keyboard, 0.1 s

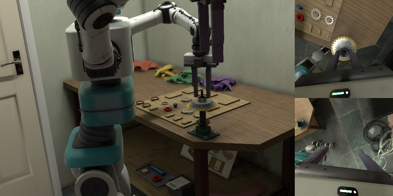R 140 190 884, 0 100 0, 6 0 -100, 128. L 184 473 1406, 0 100 0, 91 0 -41, 40. Base. Camera 650, -3 32 95, 100 8 0

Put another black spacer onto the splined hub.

L> f6 x9
